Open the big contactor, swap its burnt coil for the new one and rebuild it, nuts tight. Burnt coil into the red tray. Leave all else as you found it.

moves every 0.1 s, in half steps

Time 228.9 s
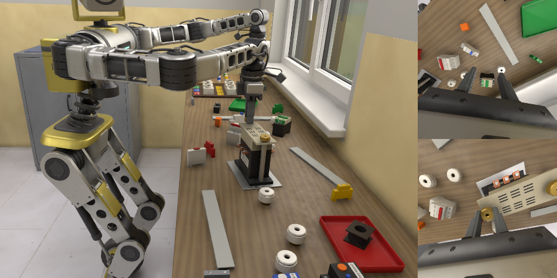C523 R534586498500600500496500400025e484537446 L548568588500600500571500571048e487532622

R500502500500608500500
R499502498500608500500
R499502498500608500500e499500498
R499502498500608500500
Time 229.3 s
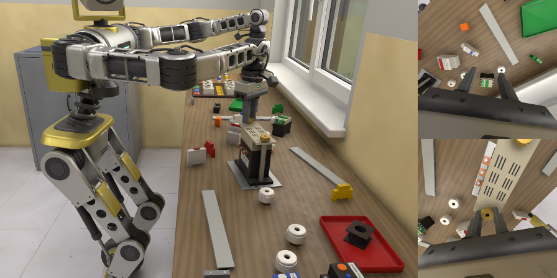C523 R534586498500600500426500432025e484537446 L548568588500600500571500571048e487532622

R499502498500608500500
R499502498500608500500e502500499
R499502498500608500500
R499502498500608500500
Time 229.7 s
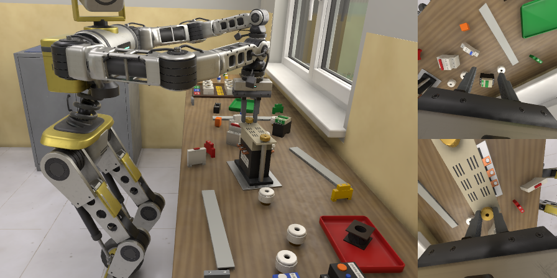C523 R534586498500600500400500504025e484537447 L548569588500600500571500571048e487532622

R499502498500606500500
R497502499500606500500e499500496
R497502499500608500500
R497502499500608500500
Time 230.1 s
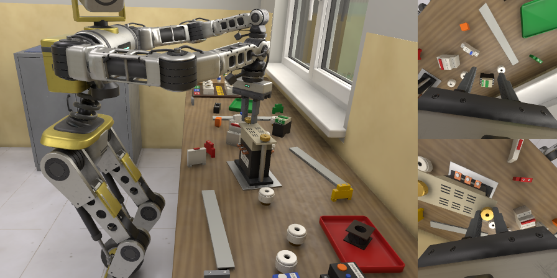C523 R534586498500600500432500573025e484538446 L548569588500600500571500571048e487532622

R497502499500608500500
R497502499500608500500e499498496
R497502499500606500500
R497502499500606500500
